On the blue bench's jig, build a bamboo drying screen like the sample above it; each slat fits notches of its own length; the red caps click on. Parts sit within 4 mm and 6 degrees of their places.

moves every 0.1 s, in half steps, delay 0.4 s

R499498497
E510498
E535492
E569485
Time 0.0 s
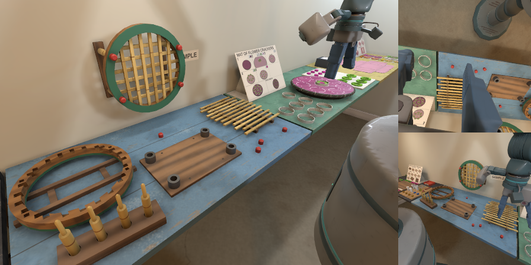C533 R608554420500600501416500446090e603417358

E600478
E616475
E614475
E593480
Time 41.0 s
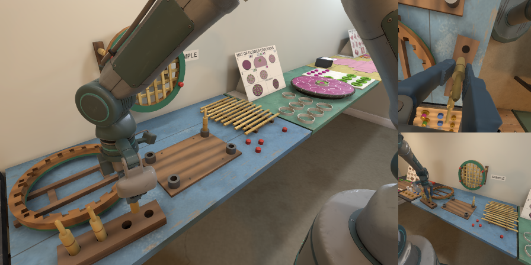C533 R458601332499600499555500416020e534479318

R592484593
R592488593
R592490593
R591492595
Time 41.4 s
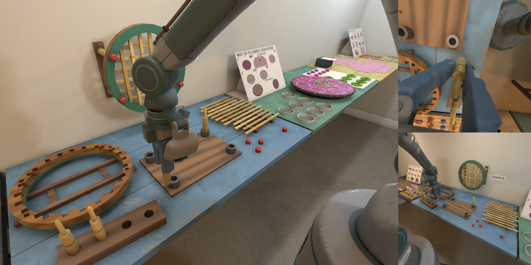C533 R479595354499600499555500417020e547472325

R593494596
R593500596
R592504593
R590508592
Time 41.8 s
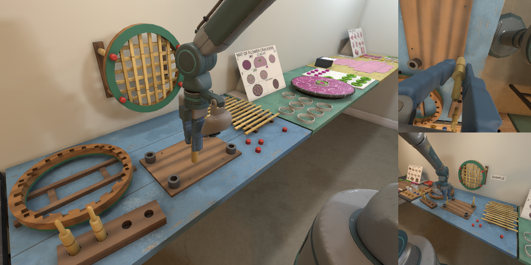C533 R498592374499600499555500417020e558468332

R587514590
R570524572
R548532550
R524534525
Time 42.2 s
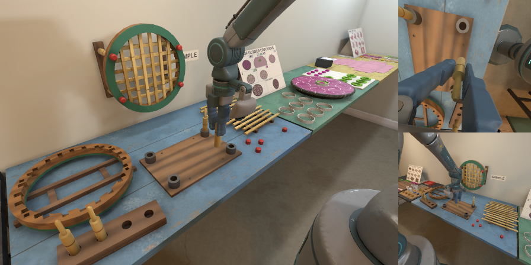C533 R515593393499600499555500417020e566467340

R507528507
R501516498
hold
hold
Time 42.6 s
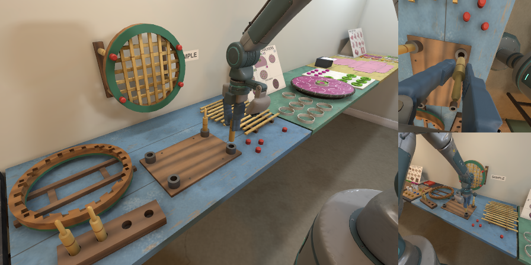C533 R530598408499600499555500416020e570470349

hold
hold
hold
R499498497
hold
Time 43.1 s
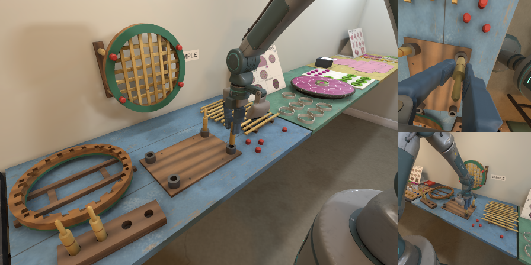C533 R531602409500600500555500417020e569472352

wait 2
R500504500
R500510500
R500512500
R501512498
R502514497
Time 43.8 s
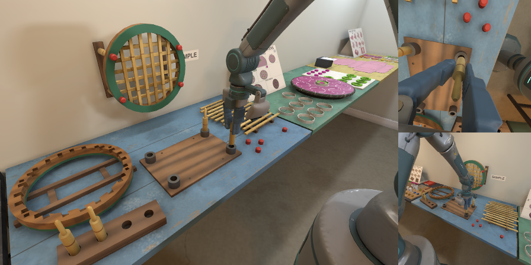C533 R531602409500600500555500417020e569472352

R501516498
R501518498
R501520498
R501520498
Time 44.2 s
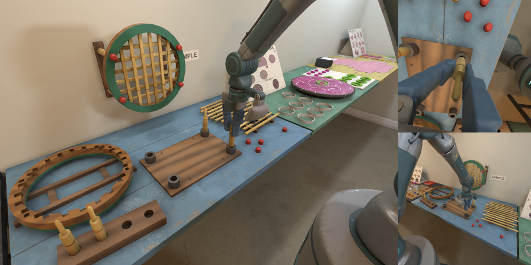C533 R530605410500600500555500417020e568473353

R501518498
R501510498
hold
hold
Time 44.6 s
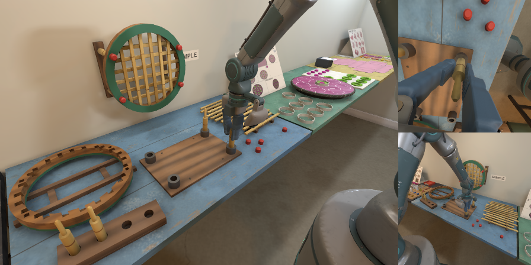C533 R530609410500600500555500417020e566475355

R501498498500500500515
hold
hold
hold
R501496498
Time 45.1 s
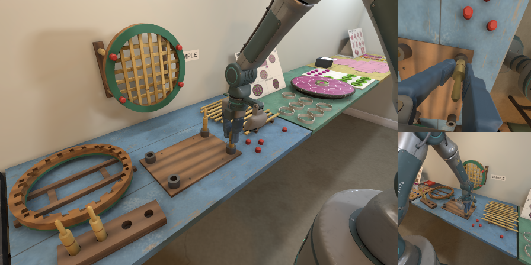C533 R531612409500600500555500417020e565476357

R502494497
R504490493
R503478495
R502462497
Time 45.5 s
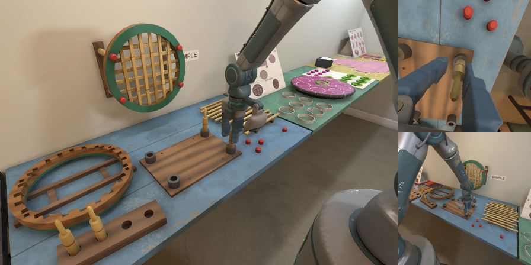C533 R530612410500600500555500417035e565476357

R501448498
R501440498
R500436500
R500436500
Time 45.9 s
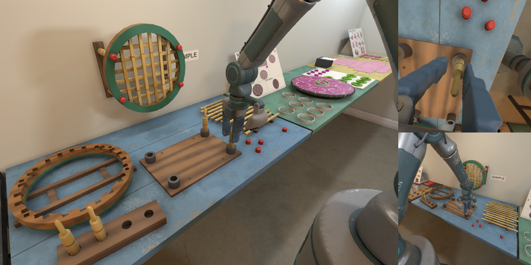C533 R531610409500600500555500417035e566475355

R495442492
R485446483
R463452462
R440460438
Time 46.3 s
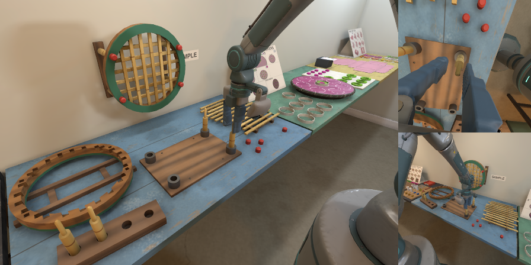C533 R531598409500600500555500417035e570470349

R424468422
R417472415
R415476411
R413480410
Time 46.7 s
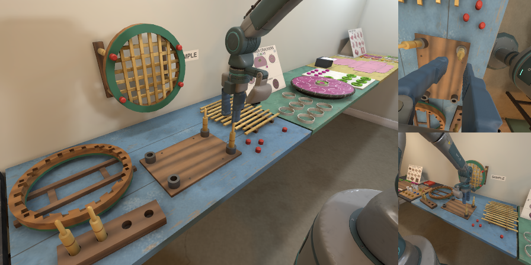C533 R529588406500600500555500416035e572466342

R412484412
R415486411
R415488411
R413490410
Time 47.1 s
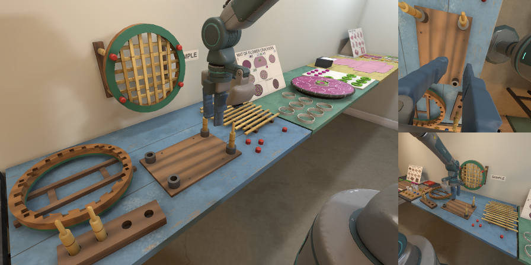C533 R510581387500600500555500416035e568464333

R413492410
R412492412
R413494410
R413496410
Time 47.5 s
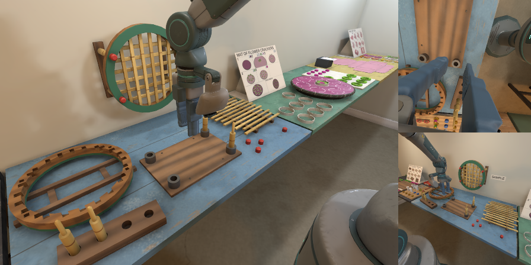C533 R491578368500600500555500416035e562465327

R415500411
R413504413
R413508413
R417512415
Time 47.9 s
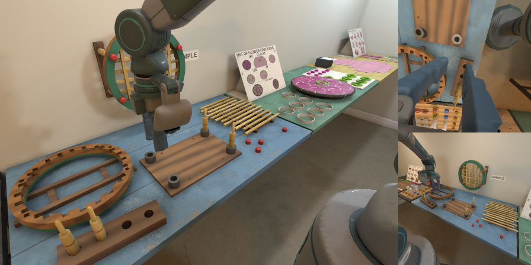C533 R474576351500600500555500416035e552469321

R431518427
R448524445
R472528470
R490526489
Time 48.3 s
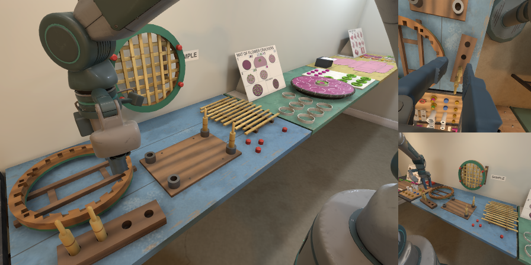C533 R453577329501600500555500416035e539476315

R501514498
hold
hold
hold
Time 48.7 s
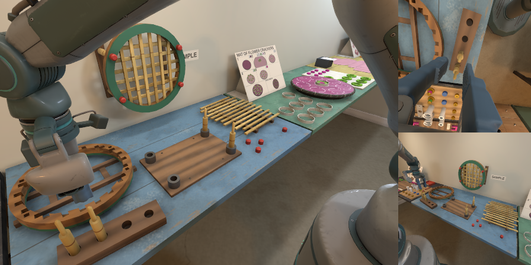C533 R441583317501600500555500417035e529483311

hold
hold
R503496502
hold
R504496501
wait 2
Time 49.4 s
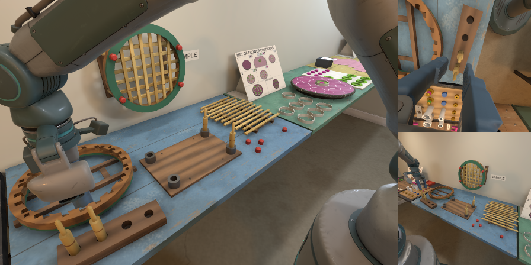C533 R440585317500600499555499417035e529484311

R503508499
R503520499
R503540499
R503558499
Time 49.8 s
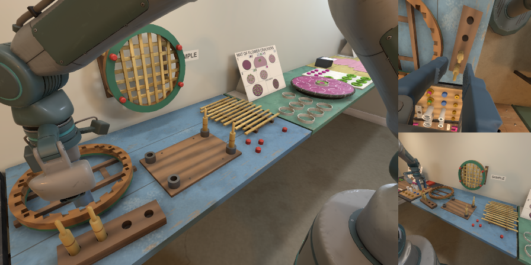C533 R441585317500600499555499417035e529484311

R503574499
R503576499502500501500
R506570499
R504558498
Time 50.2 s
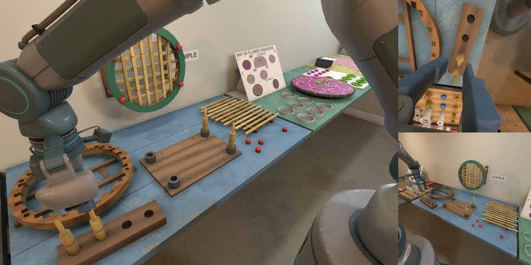C533 R441591317500600499555499417035e527485311

R502542501
R501530503
R501512503
R502502501
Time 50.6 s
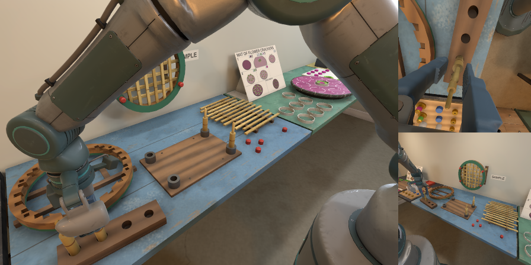C533 R441606317500600500555500417035e522491311

hold
R503496499500500500475
hold
hold
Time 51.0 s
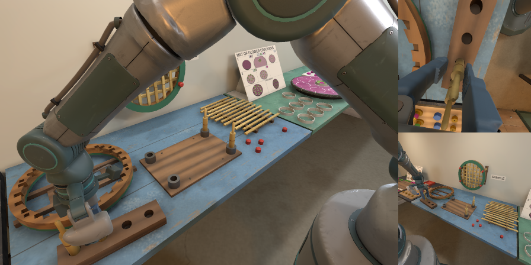C533 R440613317500600500555500417035e519494312

hold
hold
hold
hold
hold
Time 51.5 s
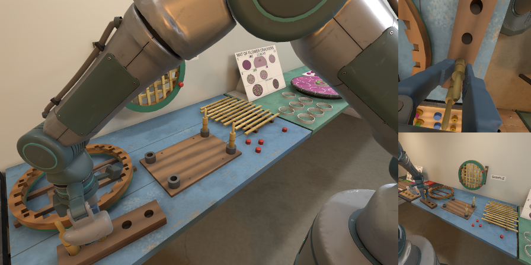C533 R440613318500600500555500417022e519494312

R503484499
R503472499
R503458499
R504450505
R506446530
R514448559
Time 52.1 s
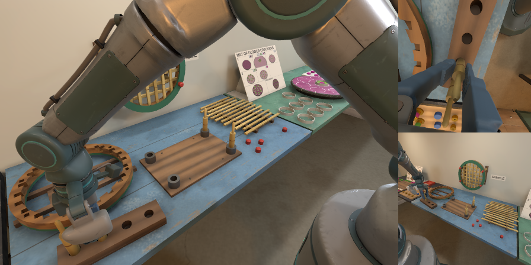C533 R440611318500600500555500417020e519494312

R519454589
R523462608
R523470618
R524476621
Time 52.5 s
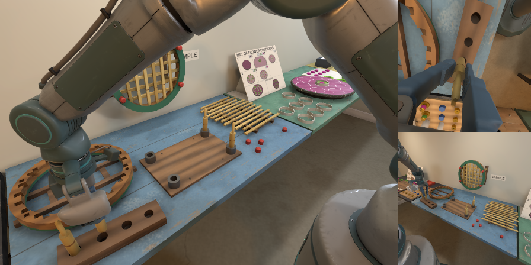C533 R441602322500600500555500417020e523490313

R524484621
R524488621
R524492621
R524496621
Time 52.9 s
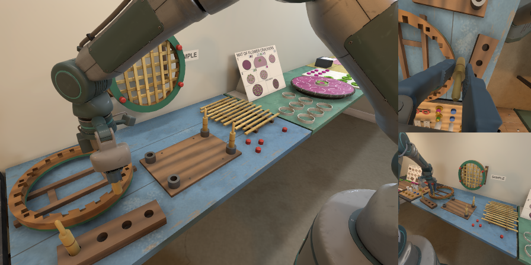C533 R445595342500600499555500417020e527487323

R523506618
R523514611
R518526586
R513532556
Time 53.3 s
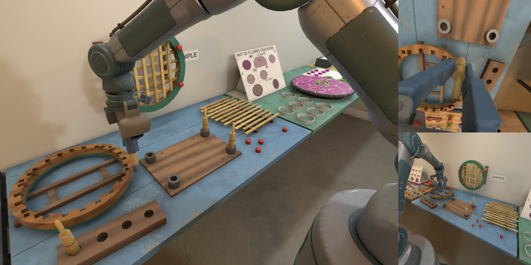C533 R450593372500600499555500417020e530489335

R507532526
R503526507
R501512498
hold
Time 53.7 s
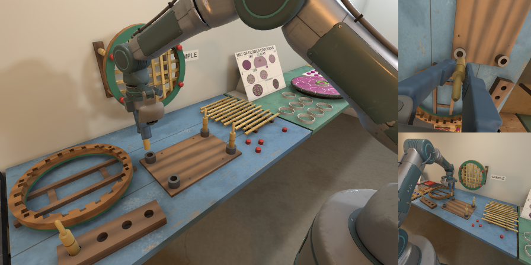C533 R453597394500600499555500417020e529496347

hold
R503502495
R502508494
R502512494
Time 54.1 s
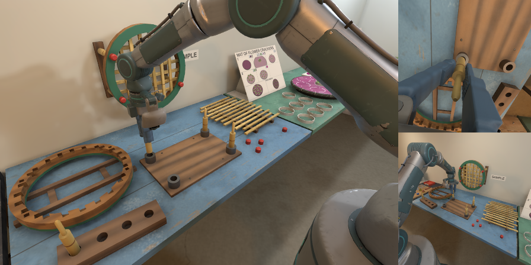C533 R454602396500600500555500417020e528499350

R502512497
R503512499
R503514499
R503518499
R503518499
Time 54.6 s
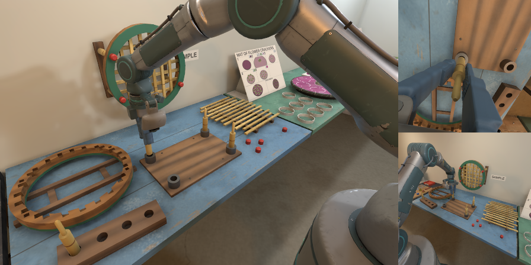C533 R453604395500600500555500417020e528500350

R503518499
R503518499
R503512499
hold
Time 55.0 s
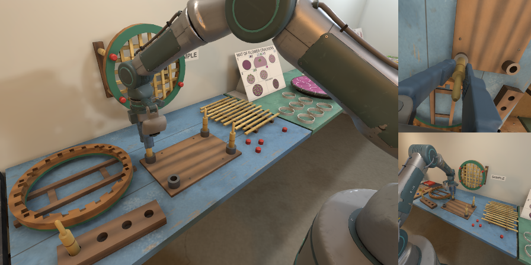C533 R453608395500600500555500417020e527501350

hold
R503496499500500500515
hold
hold
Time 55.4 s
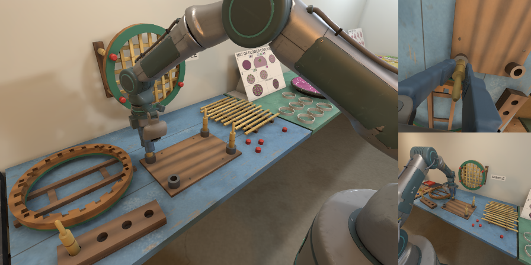C533 R453612395500600500555500417020e526503351

hold
hold
hold
R504496498
R505494496
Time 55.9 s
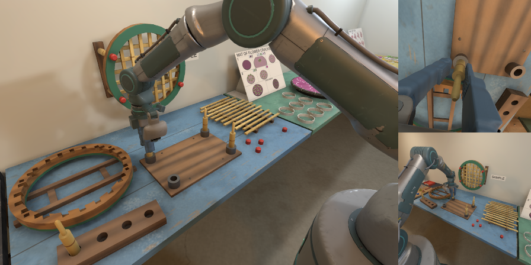C533 R453612395500600500555500417028e526503351

R505484496
R504468498
R504454498
R504442498
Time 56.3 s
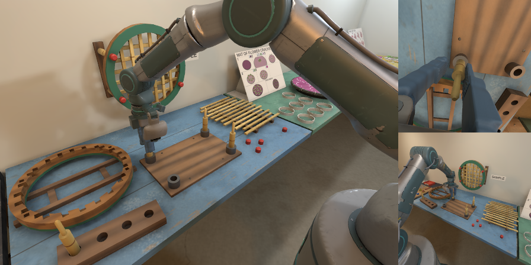C533 R454612395500600500555500417035e526503351

R503436499
R503434499
R501436496
R497440486
